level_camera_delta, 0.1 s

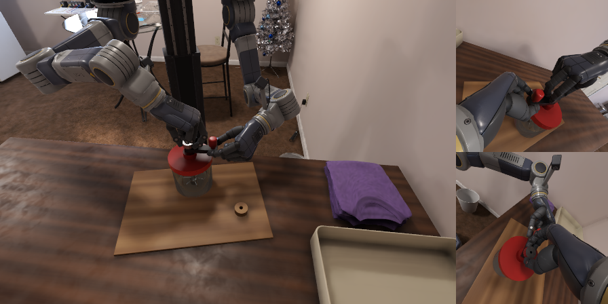R -102 382 449, -1 100 0, 100 1 1, 21, tips 15 28 124, 25 64 126, 6 64 125, -10 43 56, -22 42 51. L -40 404 447, -91 41 3, 4 0 100, 7, tips 15 -31 124, 16 -61 125, 6 -45 63, -10 -43 56, -22 -42 51. Base. Camera 556, 0 68 73, 100 0 0

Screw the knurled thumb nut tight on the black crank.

R500500500500545499485t503520494i497488496m499490497r500500500l501499501 L500500500500500500493t505461480i507538479m500500500r500501500l500500500 B500500500
